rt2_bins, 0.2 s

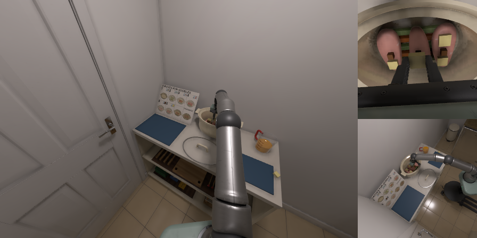R 744 -223 149, 12 -9 -99, 60 80 0, 29. Base. Head -5 38. Camera 18 143 739, 78 -7 -62, -9 -100 0

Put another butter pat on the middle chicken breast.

0 129 128 100 128 128 128 194 128 128 128 128 128
